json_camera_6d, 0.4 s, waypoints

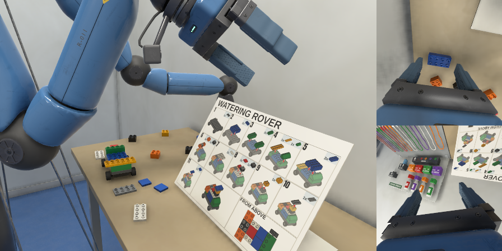R 106 -88 392, 80 58 16, -29 13 95, 94. L 131 71 1037, -2 95 32, -87 14 -47, 79. Base. Camera 449, 3 -95 -32
{"right": {"position": [0.106, -0.088, 0.392], "rotation": [-0.533, 0.801, -0.273, -0.288, 0.132, 0.949], "gripper": 0.094}, "left": {"position": [0.131, 0.071, 1.037], "rotation": [0.486, 0.292, -0.824, -0.874, 0.135, -0.467], "gripper": 0.079}, "base": [0.000, 0.000, 0.000]}

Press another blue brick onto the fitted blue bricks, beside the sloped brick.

{"right": {"position": [0.106, -0.088, 0.393], "rotation": [-0.533, 0.801, -0.273, -0.288, 0.132, 0.949], "gripper": 0.094}, "left": {"position": [0.129, 0.105, 1.049], "rotation": [0.484, 0.293, -0.825, -0.875, 0.133, -0.466], "gripper": 0.079}, "base": [0.000, 0.000, 0.000]}
